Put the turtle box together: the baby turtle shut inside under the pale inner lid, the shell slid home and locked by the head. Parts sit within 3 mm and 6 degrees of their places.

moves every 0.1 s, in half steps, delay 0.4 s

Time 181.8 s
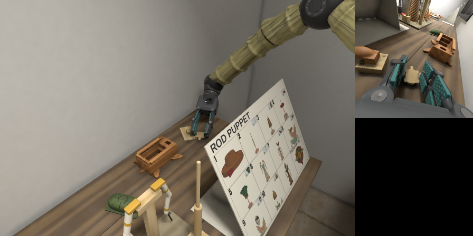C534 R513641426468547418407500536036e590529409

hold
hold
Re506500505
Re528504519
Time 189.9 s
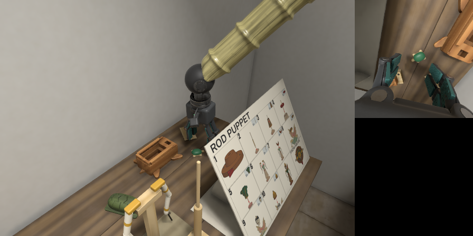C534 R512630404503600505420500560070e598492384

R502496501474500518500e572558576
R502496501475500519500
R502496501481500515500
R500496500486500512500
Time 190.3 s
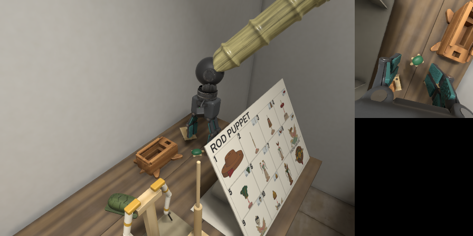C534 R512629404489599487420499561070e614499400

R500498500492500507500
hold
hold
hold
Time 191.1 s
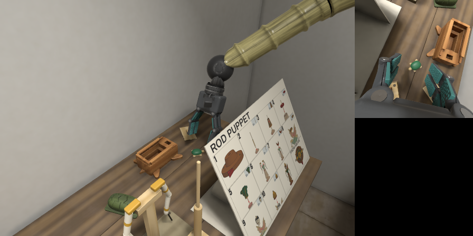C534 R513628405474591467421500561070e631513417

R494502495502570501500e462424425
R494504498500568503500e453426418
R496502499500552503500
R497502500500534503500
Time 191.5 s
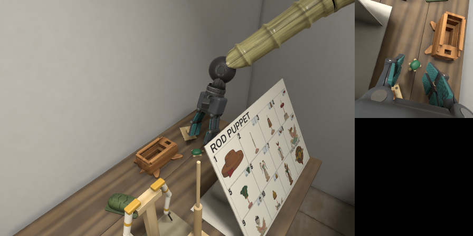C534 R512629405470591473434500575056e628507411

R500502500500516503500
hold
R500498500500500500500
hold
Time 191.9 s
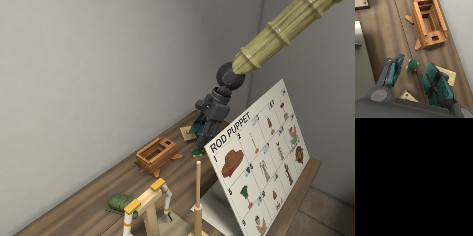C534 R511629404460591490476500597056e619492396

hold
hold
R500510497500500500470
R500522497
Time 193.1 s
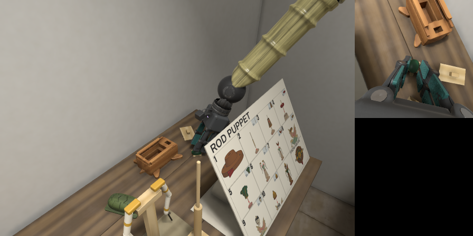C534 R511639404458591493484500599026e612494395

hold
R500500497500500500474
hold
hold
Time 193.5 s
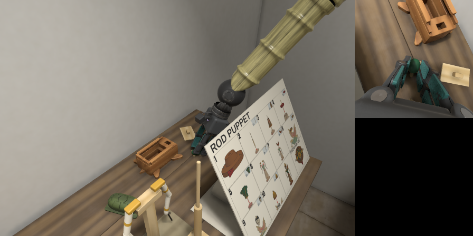C534 R511642404458591493484500599026e610496396

hold
hold
hold
hold
hold
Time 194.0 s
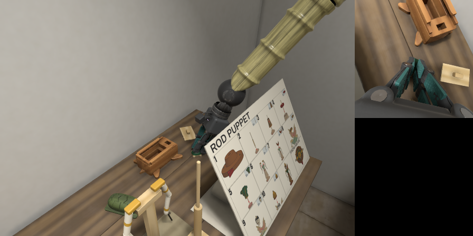C534 R511642404458591493484500599009e610496396

R500488500e510498503
R500472500
R497444500500498500500
R491424498500496500500
R475428493501488498500
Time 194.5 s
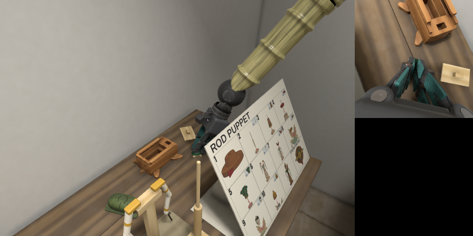C534 R511642404458591493484500599009e610496396

R451444488501476496500
R421470484501462496500e479542534
R399488480500450497500
R392500479500446500500
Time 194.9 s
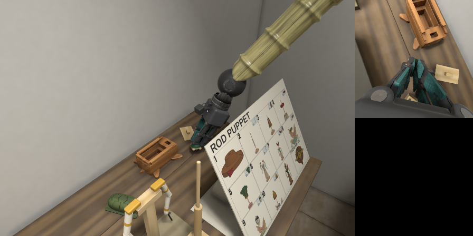C534 R510631404458591493482500598009e616491394

R393500478498448503500
R410500479496456505500
R433502486498466503500e454564523
R459508491499480504500
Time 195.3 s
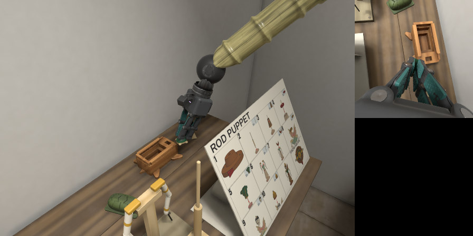C534 R494623401465592483456500590009e611499399

R481514495499490504500
R495510496
R498502499500500500500
hold
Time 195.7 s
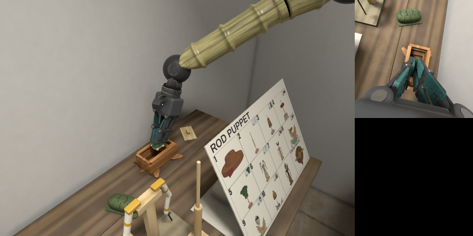C534 R475623397472591470429501570009e598515405

hold
hold
hold
R500500500
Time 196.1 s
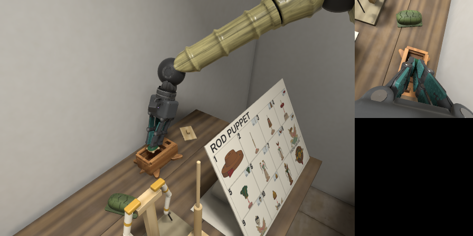C534 R472625396471591469426500567009e596519407

hold
R502500501
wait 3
R498508499
R500518500498500499500
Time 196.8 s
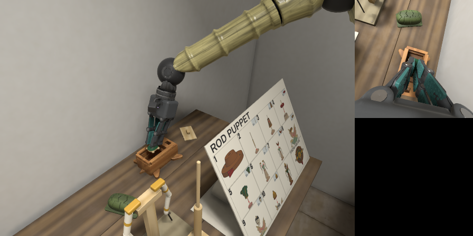C534 R472625397472591469426500567009e596518407

R500530500
R500540500
R500542500
R500540500
R501530498
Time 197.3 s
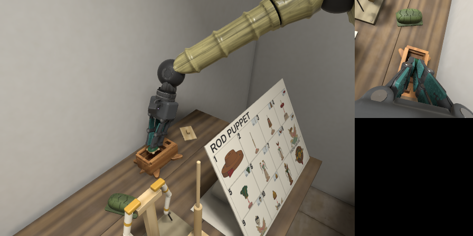C534 R472627397472591468426501567009e595520407

R501520498e497514508
R500514497
R500512500
R500506500
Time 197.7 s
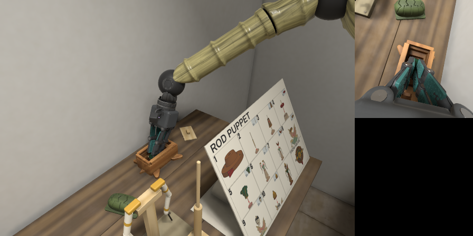C534 R472636397472591468426501567009e592524408

R500500500500500500510
R500500500500500500505
hold
hold
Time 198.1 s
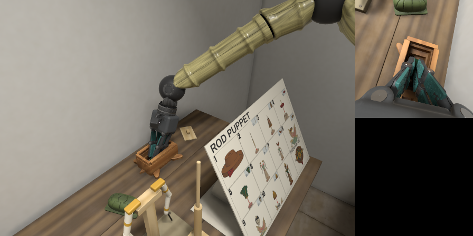C534 R472640397472591468426501567009e592526409

hold
R498494499
R498486499
R500472500
R501460498
R501448498
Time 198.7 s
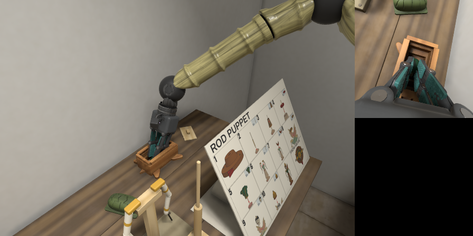C534 R472640397472591468426501567014e592526409

R500444500500500500526e515476494
R500454500e512484497
R500470500
R498486499
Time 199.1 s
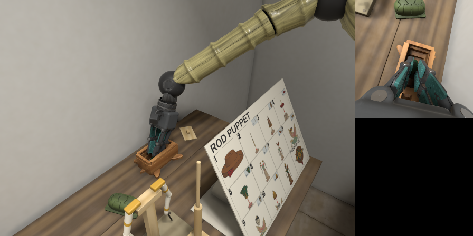C534 R472635397472590468426501567014e593523408

hold
hold
hold
hold
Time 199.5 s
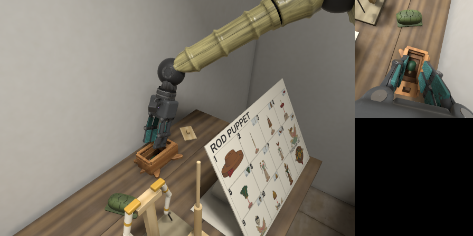C534 R472625397472590468426501567041e596519407

hold
R507500508503496500488
R513500515508488499500
R524500531514478498500
R536502545518468499500
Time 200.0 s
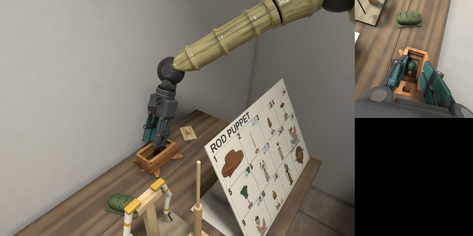C534 R472624397472590468426501567040e596519407

R549504561525458497500e526498512
R559504574531448496500e527498514
R564502580531440493500e527496511
R566502581530438490500e524498511
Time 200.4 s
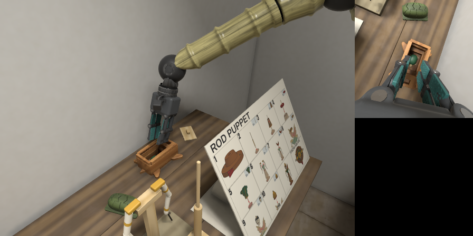C534 R476625402476593472418496557028e597518407

R560504577527442488500e520500510
R554506567523450487500e514500508
R541514552517460488500e508504506
R529520535512472491500
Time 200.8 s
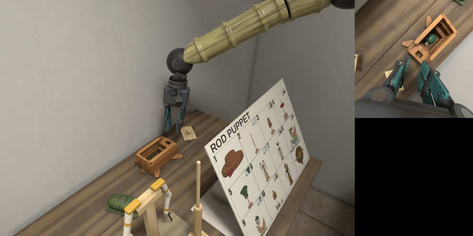C534 R489626418488598485402491518028e603517410

R515524517506486495500
R506522505502494497500
R502514501
hold
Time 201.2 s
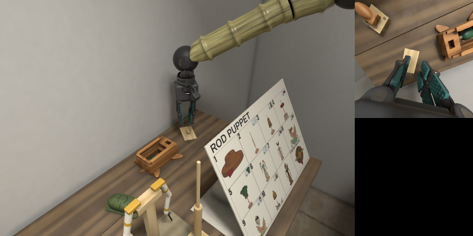C534 R500628432499600497402498483028e607518412

hold
hold
hold
R498514499
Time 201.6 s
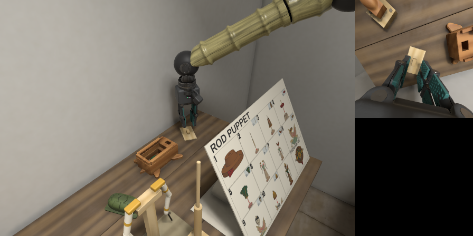C534 R501632433501600499402501478028e606520413

R500528500
R499542502
R499546502e490524510
R500540500
R500526500
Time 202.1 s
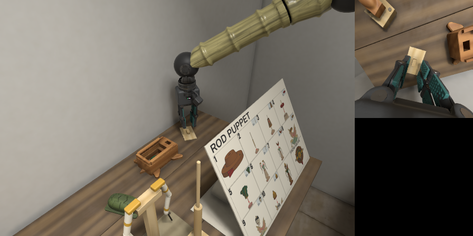C534 R501634433501600499402501478028e606520413

R500510497
R500502497
hold
R500500500500502500472
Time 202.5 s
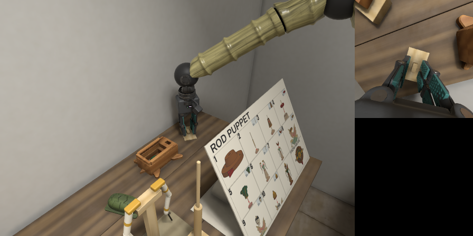C534 R501643434501600499402501478028e603525415

hold
hold
hold
hold
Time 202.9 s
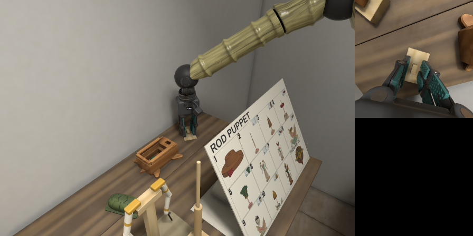C534 R501644434501600499402501478028e603525415

hold
R500488500
R500472500
R500448497
R496432495500502500500e517472491
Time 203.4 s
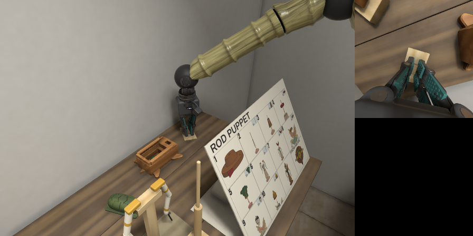C534 R501644434501600499402501479011e603525415

R486430482498512499500e505472484
R473440466498524496500e482472474
R456462446498538493500
R442484427496552492500
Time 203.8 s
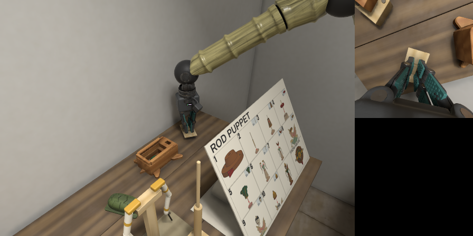C534 R501638434501600499402500479011e604522413

R434496416496560492500e420488440
R430500410497562490500e417494438
R432500412497562490500e418498436
R435500417499558492500e427500438
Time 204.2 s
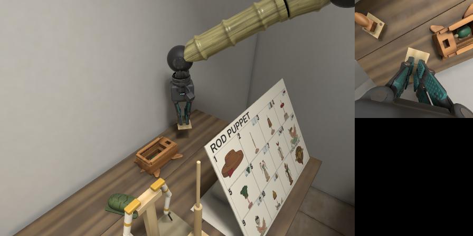C534 R496626426503600497400503497011e600516408

R447500434501548493500e442504447
R464502452501536493500e457506461
R478508473500520497500
R490514487500508500500
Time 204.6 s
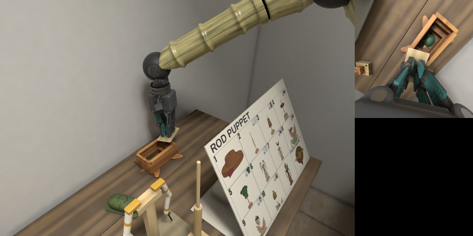C534 R481625408508599493410511542011e582514394

R498510496
hold
R500498500500500500500
hold
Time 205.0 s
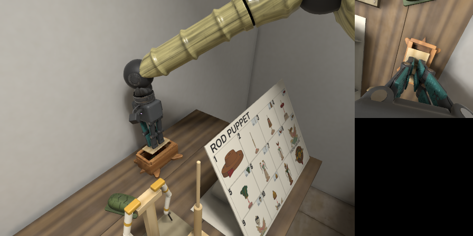C534 R472626396511599490426515565011e572515385

hold
R498504499
R497506498500502500500
R497508498
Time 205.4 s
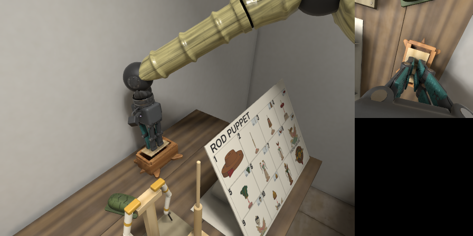C534 R471627396511599490426515566011e571516385

R497508500
R497508500
R497508500500500503500
R499508502502500504500
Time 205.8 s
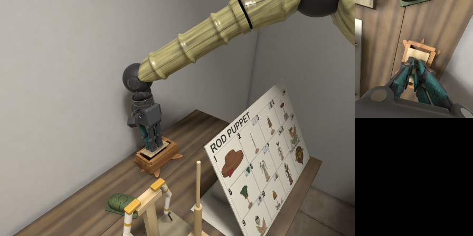C534 R471628396511599490427515567011e571516384

R502508501505500506500
R501508498507500508500
R502508497508500509500
R501508498510500510500
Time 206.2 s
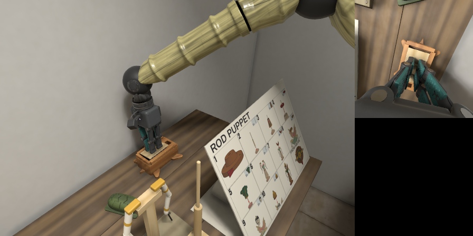C534 R470630396510599490427514567011e570517384

R501510498508500509500
R501510498
R500510500502500501500
R500510500
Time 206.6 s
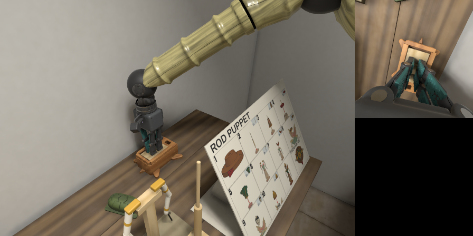C534 R471632396504600496426506567011e571514383

R500510500
R500510500
R500508500500500500510e501506506
R501504498500500500506e502504507
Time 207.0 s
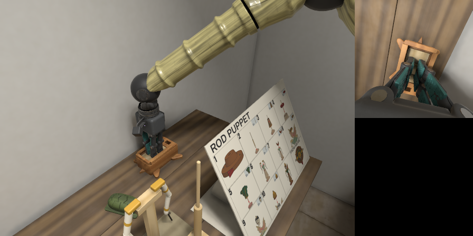C534 R471635396501600499426501568011e571513382

R501502498
hold
hold
hold
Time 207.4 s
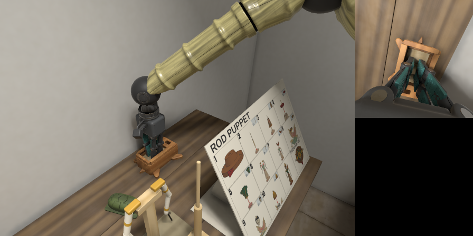C534 R471637396501600499426501567011e571514382

hold
hold
R500488500
R500474500
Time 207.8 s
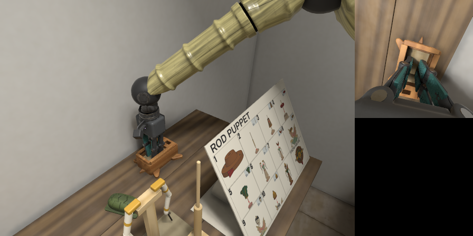C534 R471637396501600499426501568017e571514383

R500458497502496501500
R496450492500490500540
R489462479500474500540e509492502
R483482464500456500540e501506506
R477494452500438500523e491514505
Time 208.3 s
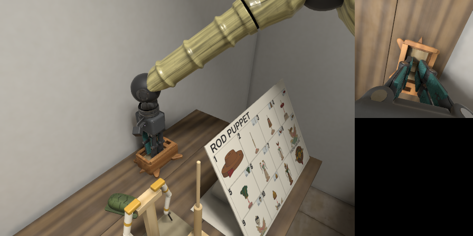C534 R471633396501600499426501567017e572513382

R473498441500426500500e486520505
R471500437500422500500e484524505
R471502437500422500500e482526504
R471500437499422502500e480526502
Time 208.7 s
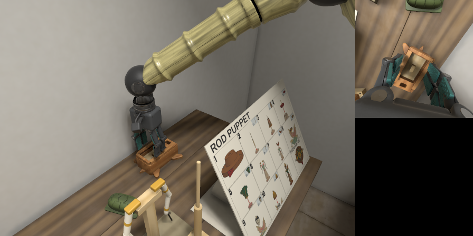C534 R468627390501600499411501546065e573511382

R471500437499422502500e478526498
R471500437500422500500e477528497
R471500437500422500500e474530498
R471500437499422502500e474530495
